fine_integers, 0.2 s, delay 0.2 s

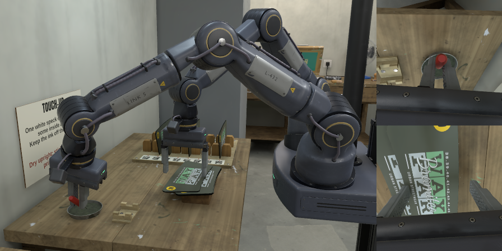R 426 167 57, 1 0 -100, 100 -4 1, 98. L 621 399 56, 22 -27 -94, 97 0 23, 12. Base. Camera 227 1068 415, 20 -95 -24, -98 -20 -1
42559,16665,5687,22580,21755,117,9849,62084,39945,5589,20050,19384,-363,1152,0,0,0

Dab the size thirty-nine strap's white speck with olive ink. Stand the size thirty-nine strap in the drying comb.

43102,16632,5815,22581,21751,116,8374,62081,39923,5486,20116,19392,-385,49,-2,-2,0
